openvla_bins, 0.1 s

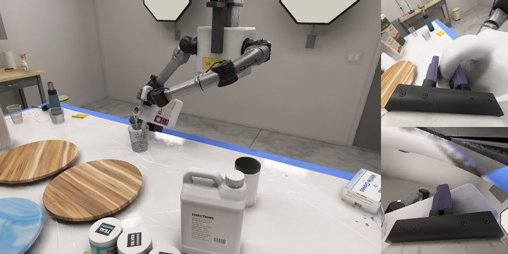R -182 13 1479, 90 23 -36, 34 10 93, 0. L -261 -163 1320, -67 -12 73, 70 24 68, 24. Base. Camera 691, 1 -91 -41

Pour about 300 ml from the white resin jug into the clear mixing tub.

128 128 129 128 128 128 0 128 129 128 129 129 126 0 128 128 128
